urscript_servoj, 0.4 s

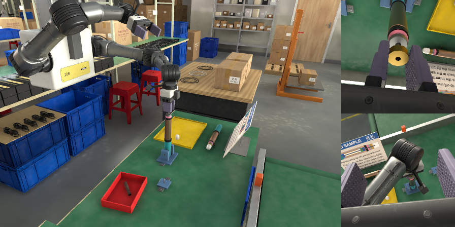R joints 123 9 -90 103 59 -101 -82, 518 37 1361, 89 -17 -42, -19 -98 0, 94. L joints 86 7 -86 62 85 -91 54, 631 5 1031, 0 0 -100, -1 100 0, 25. Torso joints 371. Base. Camera 1030 -935 1496, -34 83 -44, 92 40 3
servoj([2.1417, 0.1526, -1.5770, 1.7915, 1.0237, -1.7704, -1.4297]) # right
rq_move(0) # right
servoj([1.4964, 0.1278, -1.5055, 1.0749, 1.4797, -1.5819, 0.9497]) # left
rq_move(188) # left
set_torso([0.371])
set_base([0.000, 0.000, 0.0000])

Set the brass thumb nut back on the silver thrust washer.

servoj([2.1401, 0.1526, -1.5784, 1.7936, 1.0222, -1.7704, -1.4273]) # right
servoj([1.4847, 0.1268, -1.5122, 1.0719, 1.4734, -1.5689, 0.9479]) # left
rq_move(217) # left
set_torso([0.372])
set_base([0.000, 0.000, -0.0003])
